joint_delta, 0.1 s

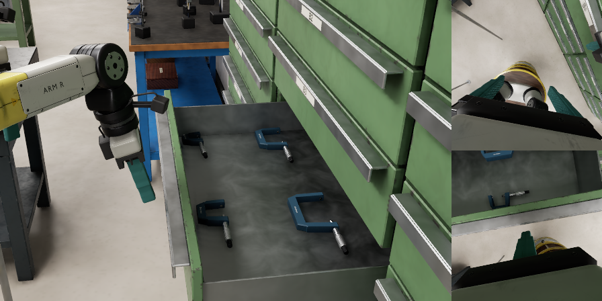R joints 19 -1 25 94 -20 78 49, 513 -229 123, 18 -18 -97, -67 -74 1, 0. L joints -44 2 0 71 -7 113 41, 356 -16 266, 0 0 -100, 0 -100 0, 110. Camera -115 -861 681, 72 52 -47, 59 -81 1

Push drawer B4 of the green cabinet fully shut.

R499517499490477488536500
